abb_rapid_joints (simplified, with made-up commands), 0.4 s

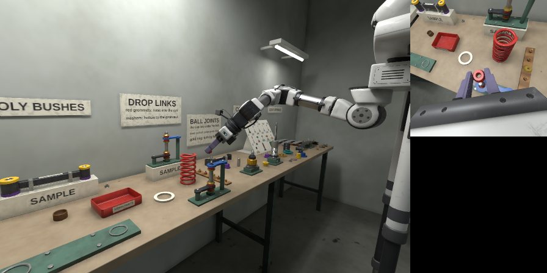R joints 10 105 -100 112 -125 68 88, 704 395 945, 62 31 -72, 45 -89 0, 27. Torso joints 620. Base. Camera 192 983 1119, 67 -73 -15, -74 -68 2
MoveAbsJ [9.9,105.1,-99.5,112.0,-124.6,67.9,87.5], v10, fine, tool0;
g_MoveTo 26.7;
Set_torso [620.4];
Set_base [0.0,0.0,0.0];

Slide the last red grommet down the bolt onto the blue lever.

MoveAbsJ [10.2,104.8,-99.8,114.6,-125.8,69.2,89.7], v40, fine, tool0;
g_MoveTo 0.4;
